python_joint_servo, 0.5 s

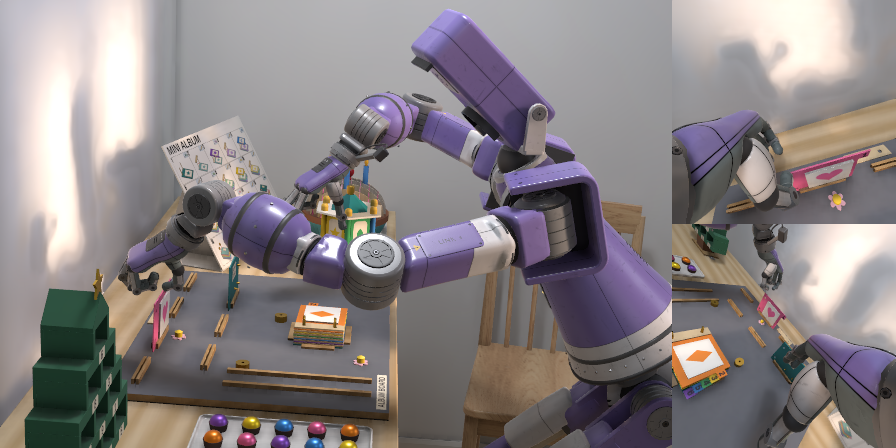R joints 138 54 -91 127 75 -70 53, 479 -104 174, 0 -1 -100, 91 43 0, 96, tips 15 -12 123, 24 106 124, 6 107 125, -10 40 66. L joints 108 29 -53 59 59 -69 35, 735 189 121, -1 -30 -95, -99 -13 5, 16, tips 17 -25 107, 17 -69 108, 6 -44 74, -10 -40 66. Torso joints 328. Base. Camera 365 1854 763, 4 -96 -28, -100 -5 6
right.servo_j([2.407, 0.944, -1.590, 2.224, 1.304, -1.217, 0.922])
right.gripper.move(0.096)
right.move_thumb(0.015, -0.012, 0.123)
right.move_index(0.024, 0.106, 0.124)
right.move_middle(0.006, 0.107, 0.125)
right.move_ring(-0.010, 0.040, 0.066)
left.servo_j([1.883, 0.512, -0.924, 1.028, 1.030, -1.212, 0.606])
left.gripper.move(0.016)
left.move_thumb(0.017, -0.025, 0.107)
left.move_index(0.017, -0.069, 0.108)
left.move_middle(0.006, -0.044, 0.074)
left.move_ring(-0.010, -0.040, 0.066)
torso.move(0.328)
base.move(0.000, 0.000, 0.000)

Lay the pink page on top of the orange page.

right.servo_j([2.406, 0.943, -1.590, 2.223, 1.304, -1.216, 0.922])
right.move_index(0.024, 0.106, 0.125)
right.move_ring(-0.010, 0.041, 0.066)
left.servo_j([1.870, 0.510, -0.926, 1.028, 1.016, -1.195, 0.616])
left.move_thumb(0.018, -0.026, 0.107)
